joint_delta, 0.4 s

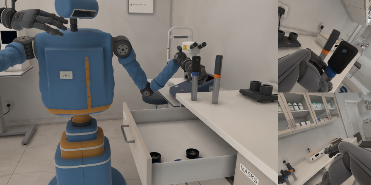R joints 79 27 -30 100 -88 65 -130, 528 -25 490, -28 84 -46, 87 43 25, 96, tips 17 -13 122, 29 106 124, 6 107 125, -18 107 121. L joints -5 26 69 126 65 -76 54, 379 569 259, 78 -44 -44, -49 -87 0, 24, tips 17 -24 124, 25 -64 125, 6 -65 125, -14 -62 121. Torso joints 278. Camera 1390 88 498, -94 19 -28, 20 98 0

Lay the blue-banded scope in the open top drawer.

L500500500500500500500482t503466488i498520492m500509497r501503500
